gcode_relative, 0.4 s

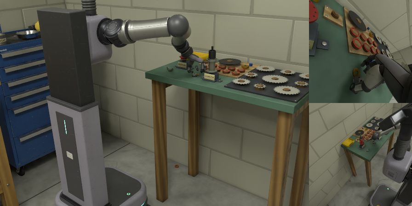R 443 -334 867, 0 0 -100, 67 -74 0, 22, tips 13 15 90, 13 64 92, 5 36 63, -8 34 55. Base. Camera -960 -1235 1390, 70 60 -38, 64 -77 -3

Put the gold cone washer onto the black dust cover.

G91 G1 X0.3 Y0.8 Z-8.5 A0.0 B0.0 C0.0 S22.5
